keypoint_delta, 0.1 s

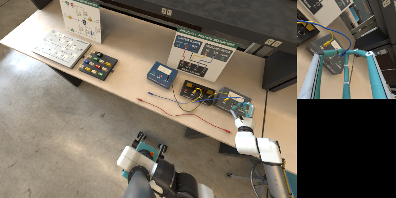R 575 676 229, 48 37 79, 85 -40 -33, 4, tips 0 -13 199, 3 3 196, -7 4 198. Base. Camera 849, -1 93 36, 100 1 0

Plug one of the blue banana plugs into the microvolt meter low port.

R514526519502490503496502501t500516495i498488497m503489497 B500500500
